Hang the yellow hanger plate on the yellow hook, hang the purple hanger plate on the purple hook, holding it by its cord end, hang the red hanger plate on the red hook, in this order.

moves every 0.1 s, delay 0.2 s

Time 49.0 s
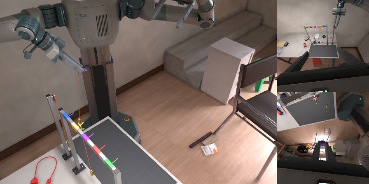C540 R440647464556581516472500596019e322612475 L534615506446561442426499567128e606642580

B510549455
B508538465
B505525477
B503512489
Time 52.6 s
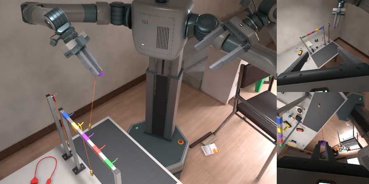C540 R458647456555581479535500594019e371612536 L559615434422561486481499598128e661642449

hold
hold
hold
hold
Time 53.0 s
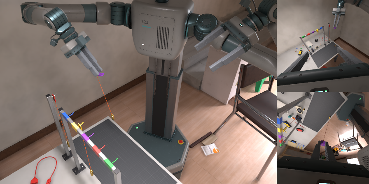C540 R458647456555581479535500594019e371612536 L559615434422561486481499598128e661642449

hold
hold
hold
hold
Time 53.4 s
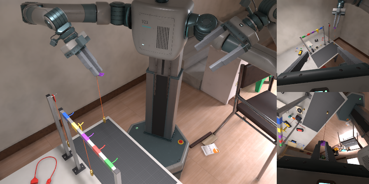C540 R458647456555581479535500594019e371612536 L559615434422561486481499598128e661642449

hold
hold
hold
hold
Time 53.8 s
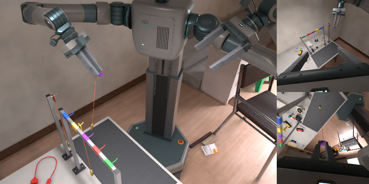C540 R458647456555581479535500594019e371612536 L559615434422561486481499598128e661642449

hold
hold
hold
R502500496498502495500
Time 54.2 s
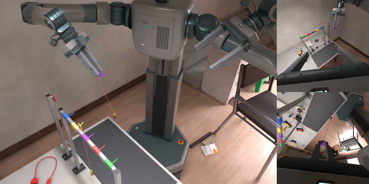C540 R458647456555581479535500594019e371612536 L559615434422561486481499598128e661642449

R504501490495503490500
R506503485491505483500
R507503483488506478500
R508504481485508475500
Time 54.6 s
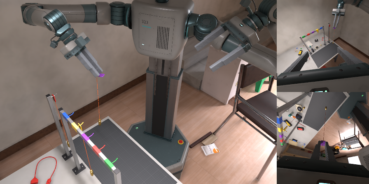C540 R459647454560576475537501593019e370616538 L559615434422561486481499598128e661642449

R509504479483509473500
R511505473480511472500
R513505468478513472500
R514506463476515472500e502552511
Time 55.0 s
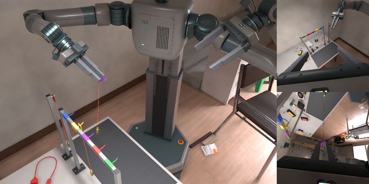C540 R462649447575552459546505589019e368629546 L559615434422561486481499598128e661642449

R515505461475517473500e507558503
R516506460474519473500e512563495
R516505460474522474500
R517506460473524474500e528579478
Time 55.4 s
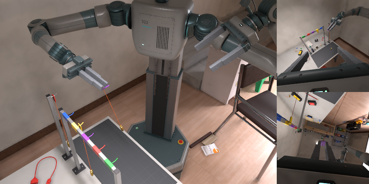C540 R467651435577517438561511578019e369645548 L559615434422561486481499598128e661642449

R516506460473527475500e538587471
R515506460474530476500e549589463
R512506461475534478500
R508508461478539481500
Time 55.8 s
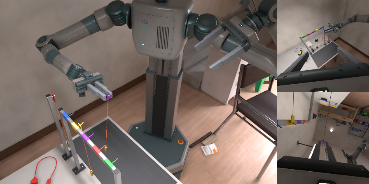C540 R472653422558479421582511557019e378669540 L559615434422561486481499598128e661642449

R504510463482544484500
R500511464488548486500
R497512466494551488500
R493514468502552490500e609552448
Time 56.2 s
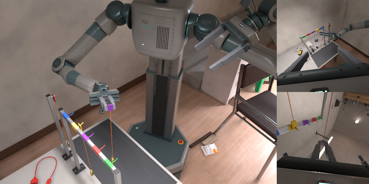C540 R473656409516454413599503516019e401694526 L559615434422561486481499598128e661642449

R490515470508552491500
R488514474514549492500
R488512478517545492500
R489510483519539492500
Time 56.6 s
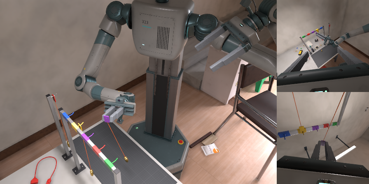C540 R470660399464457417593494463019e433708511 L559615434422561486481499598128e661642449

R490509487519533492500
R490508489516524493500
R490507490511516494500
R492505493
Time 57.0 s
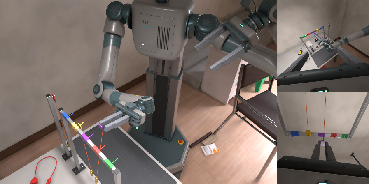C540 R466664394432476431572498430019e457708500 L559615434422561486481499598128e661641449

R495502496503504498500
hold
hold
hold
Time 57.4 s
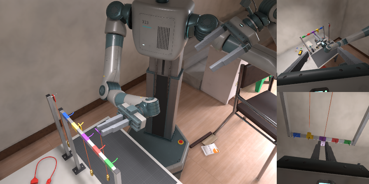C540 R464665392426482435566500425019e461706497 L559615434422561486481499598128e660641449

hold
hold
R498498502
hold
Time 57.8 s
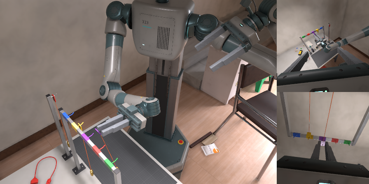C540 R464665392426482435566500425019e462706496 L559615434422561486481499598128e661642449

hold
hold
hold
hold
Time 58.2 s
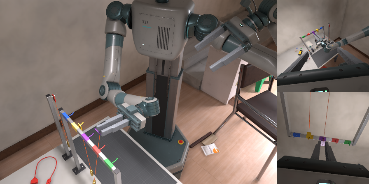C540 R464665392426482435566500425019e461706496 L559615434422561486481499598128e661642449

hold
hold
hold
hold
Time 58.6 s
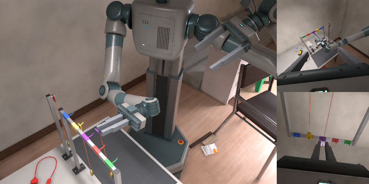C540 R464665392426482435566500425019e461706496 L559615434422561486481499598128e661642449

hold
hold
hold
hold
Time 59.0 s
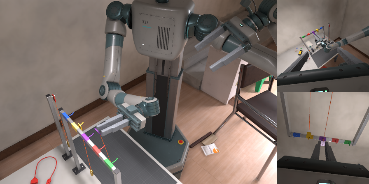C540 R464665392426482435566500425019e461706497 L559615434422561486481499598128e661642449

hold
hold
hold
hold
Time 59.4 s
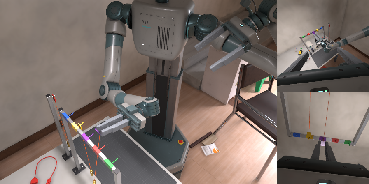C540 R464665392426482435566500425019e461706497 L559615434422561486481499598128e661642449

hold
hold
hold
hold
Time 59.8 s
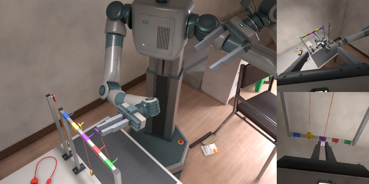C540 R464665392426482435566500425019e461706497 L559615434422561486481499598128e661642449

hold
hold
hold
hold
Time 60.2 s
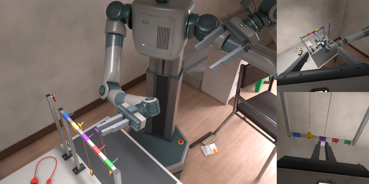C540 R464665392426482435566500425019e461706497 L559615434422561486481499598128e661642449

hold
hold
hold
hold
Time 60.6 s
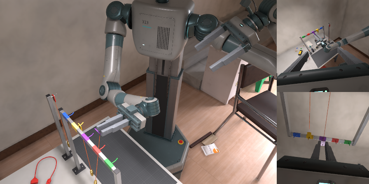C540 R464665392426482435566500425019e461706497 L559615434422561486481499598128e661642449

hold
hold
hold
hold
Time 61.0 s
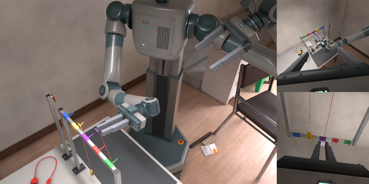C540 R464665392426482435566500425019e461706497 L559615434422561486481499598128e661642449

hold
hold
hold
hold
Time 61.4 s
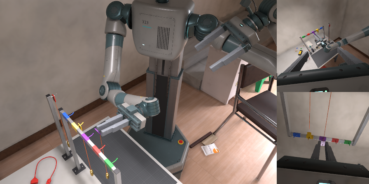C540 R464665392426482435566500425019e461706497 L559615434422561486481499598128e661642449

hold
hold
hold
hold
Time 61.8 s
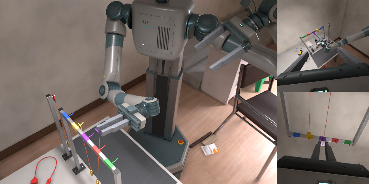C540 R464665392426482435566500425019e461706497 L559615434422561486481499598128e661642449

hold
hold
hold
hold
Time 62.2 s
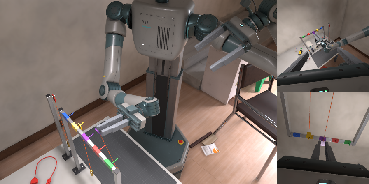C540 R464665392426482435566500425019e461706497 L559615434422561486481499598128e661642449

hold
hold
hold
hold
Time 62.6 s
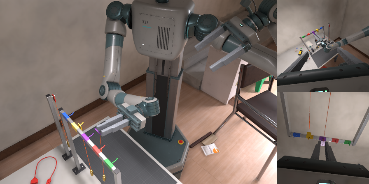C540 R464665392426482435566500425019e461706497 L559615434422561486481499598128e661642449

hold
hold
hold
hold
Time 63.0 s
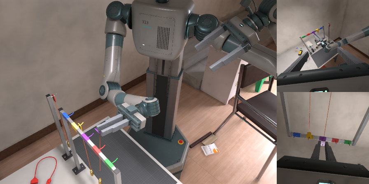C540 R464665392426482435566500425019e461706496 L559615434422561486481499598128e661642449

hold
hold
hold
hold
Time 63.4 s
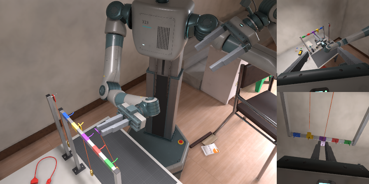C540 R464665392426482435566500425019e461706497 L559615434422561486481499598128e661642449

hold
hold
hold
hold
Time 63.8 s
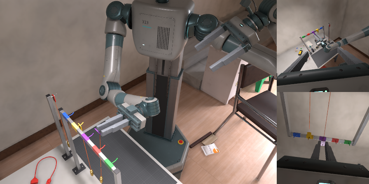C540 R464665392426482435566500425019e461706497 L559615434422561486481499598128e661642449

hold
hold
hold
hold
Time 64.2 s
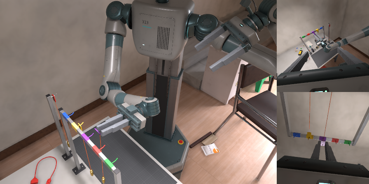C540 R464665392426482435566500425019e461706496 L559615434422561486481499598128e661642449

hold
hold
hold
hold
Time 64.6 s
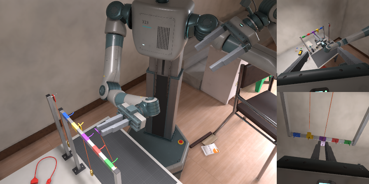C540 R464665392426482435566500425019e461706497 L559615434422561486481499598128e661642449

hold
hold
hold
hold
